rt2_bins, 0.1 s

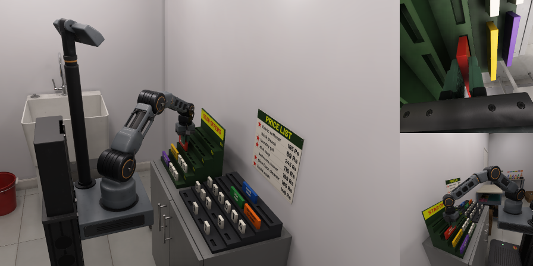R 480 379 156, 0 1 -100, -100 1 0, 11. Base. Camera -90 -1188 978, 35 84 -42, 93 -37 4

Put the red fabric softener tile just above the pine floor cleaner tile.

0 128 128 126 128 128 128 255 128 128 128
